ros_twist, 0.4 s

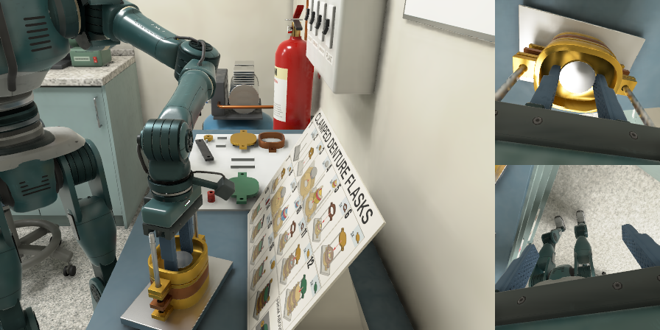R 377 -176 1226, 0 0 -100, 0 -100 0, 110. L 557 105 924, 2 0 -100, 51 -86 1, 44. Base. Camera 1038 -150 1347, -69 58 -43, 65 76 0

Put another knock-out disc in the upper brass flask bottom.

right_twist: {linear: {x: 0.000, y: 0.000, z: 0.000}, angular: {x: 0.00, y: 0.00, z: 0.00}}
right_gripper: {position: 0.110}
left_twist: {linear: {x: 0.000, y: 0.000, z: 0.000}, angular: {x: 0.00, y: 0.00, z: 0.00}}
left_gripper: {position: 0.059}
cmd_vel: {linear: {x: 0.000, y: 0.000}, angular: {z: 0.000}}
